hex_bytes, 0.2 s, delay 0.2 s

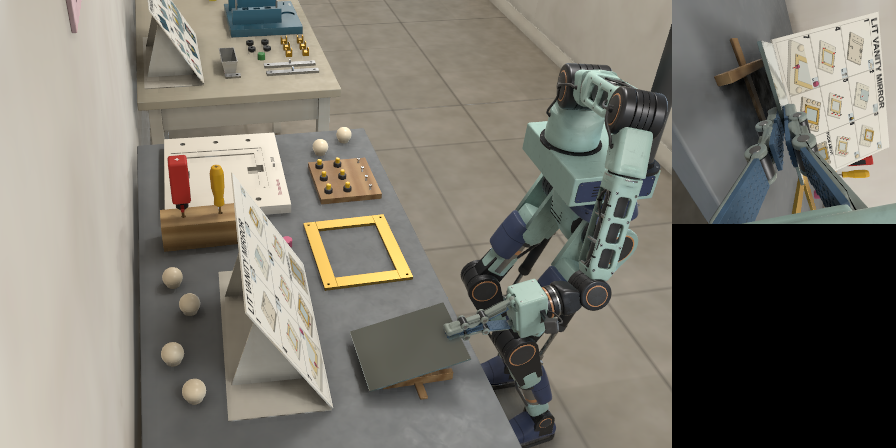R 268 1040 1064, -95 22 -21, -22 -97 -4, 3. Base. Camera 1109, 2 59 80, 100 -3 0

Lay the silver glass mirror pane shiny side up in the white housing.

7B19707B9800800800FFF800800800
